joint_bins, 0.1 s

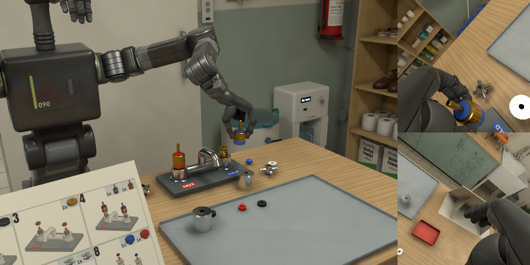R joints 139 3 -75 64 -90 107 -118, 436 39 1340, 0 0 -100, 100 0 0, 96, tips 15 -12 123, 21 106 124, 4 106 125, -13 107 122, -28 104 102. L joints 119 54 -117 91 70 -97 110, 522 427 991, -1 0 -100, -23 -97 0, 26, tips 14 -27 124, 24 -68 125, 6 -67 125, -10 -43 56, -22 -41 51. Torso joints 259. Camera 1453 -177 1402, -84 43 -34, 46 88 -4

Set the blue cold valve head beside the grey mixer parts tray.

128 128 128 128 128 128 128 255 128 128 128 128 128 128 128 128 128 128 128 128 128 128 128 125 128 128 123 124 140 113 28 128 128 128 128 128 128 128 128 128 128 128 128 128 128 128 128
